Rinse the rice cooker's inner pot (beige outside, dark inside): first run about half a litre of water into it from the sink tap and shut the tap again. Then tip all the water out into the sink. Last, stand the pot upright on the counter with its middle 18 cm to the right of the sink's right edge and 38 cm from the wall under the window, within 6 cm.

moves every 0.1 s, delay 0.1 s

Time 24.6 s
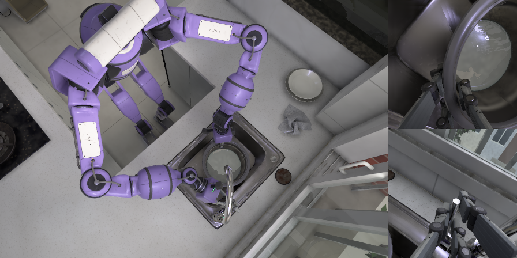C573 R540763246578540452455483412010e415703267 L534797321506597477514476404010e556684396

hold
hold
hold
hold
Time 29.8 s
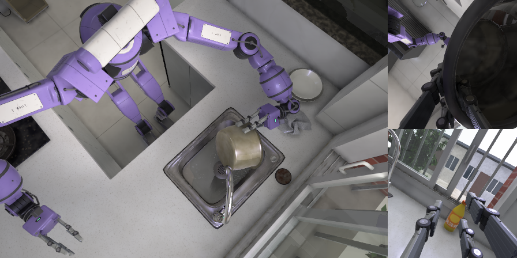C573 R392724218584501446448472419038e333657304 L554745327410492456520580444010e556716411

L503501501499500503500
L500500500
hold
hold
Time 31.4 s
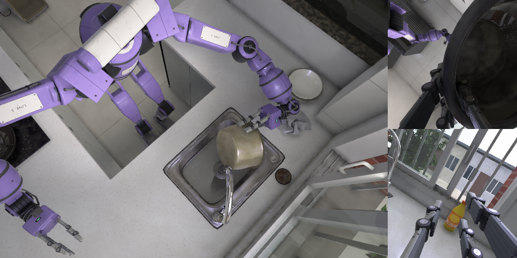C573 R392724218584501446448472419038e333657304 L555745327411489457518580443010e555719409

hold
hold
hold
hold
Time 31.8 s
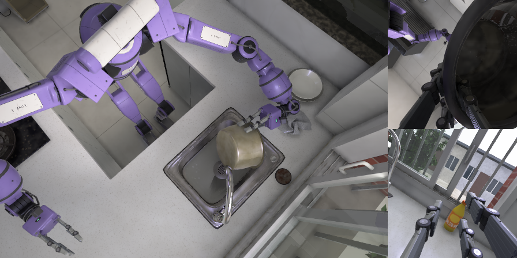C573 R392724218584501446448472419038e333657304 L555745327411489456518580443010e555719409

hold
hold
hold
hold
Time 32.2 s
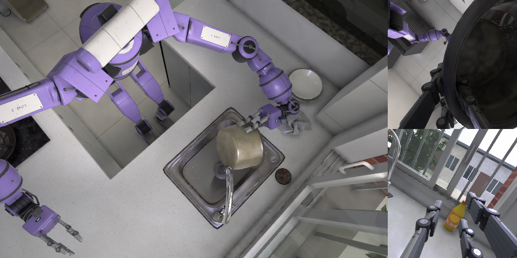C573 R392724218584501446448472419038e333657304 L555745327411489457518580443010e555719409

hold
hold
hold
L499499500
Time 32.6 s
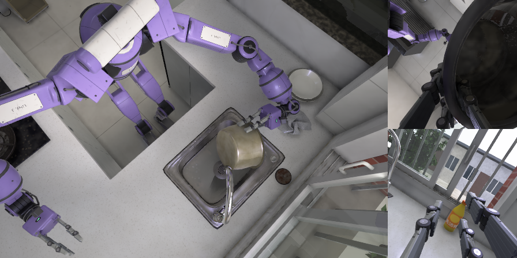C573 R392724218584501446448472419038e333657304 L555745327411489456518580443010e555719409

L496500499500500498500
L492501498500501495500
L485502496501501490500e506481512
L478505495501500485500
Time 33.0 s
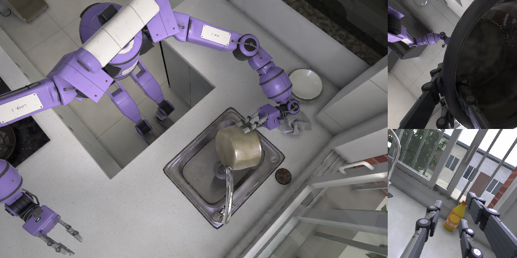C573 R392724218584501446448472419038e333657304 L553746327410495457522580444010e556717410

L473506494502501480500
L470506494502501478500
L470506493502501477500
L472507494502502476500
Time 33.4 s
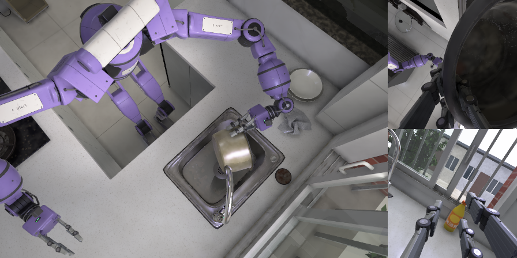C573 R392724218584501446448472419038e333658304 L540749324413524458545571446010e559705419

L474507494501503476500
L474507494501503477500
L475507494502503477500
L478507495502503477500e499472495
